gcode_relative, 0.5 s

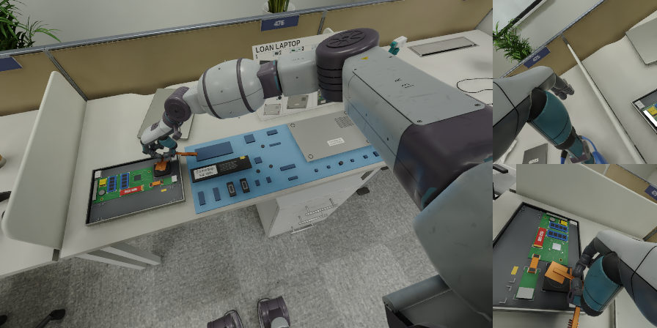R 683 158 799, -11 6 -99, 31 95 2, 0, tips 24 46 134, 28 69 136, 9 56 79. L 641 580 1021, 0 0 -100, -100 0 0, 119, tips 21 13 152, 30 -130 154, 6 -130 154. Base. Head -17 58. Camera 179 -20 1434, 51 -15 -85, -29 -96 0

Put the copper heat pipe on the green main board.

T1 G91 G1 X1.3 Y96.2 Z-14.9 A-0.1 B0.0 C14.9 S0.0
